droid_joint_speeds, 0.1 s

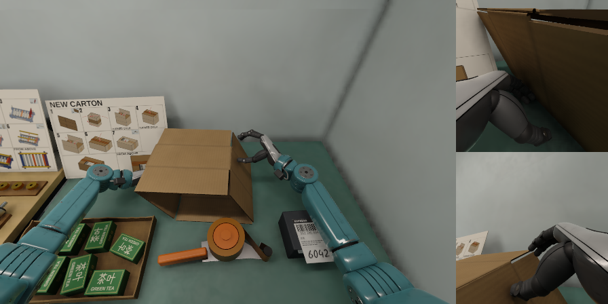R joints 32 9 -17 74 100 -28 -32, 626 -47 159, 28 89 -35, 86 -7 51, 65, tips 16 4 124, 21 84 125, 4 84 125. L joints 40 28 -22 54 95 -64 -24, 550 212 25, -25 -70 -67, -94 34 0, 60, tips 15 -9 124, 20 -83 126, 4 -85 126. Torso joints 293. Base. Head 0 44. Camera 156 0 592, 72 0 -69, 0 -100 0

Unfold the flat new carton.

[0.00, 0.00, 0.00, 0.00, 0.00, 0.00, 0.00, 0.30, -0.005, 0.009, 0.001, 0.000, 0.000, 0.000, 0.000, 0.000, 0.000, 0.00, 0.00, 0.00, 0.00, 0.00, 0.00, 0.00, 0.37, 0.000, 0.000, 0.000, 0.000, 0.000, 0.000, 0.001, 0.011, -0.001, 0.000, 0.000, 0.000, 0.00, 0.00, 0.00]
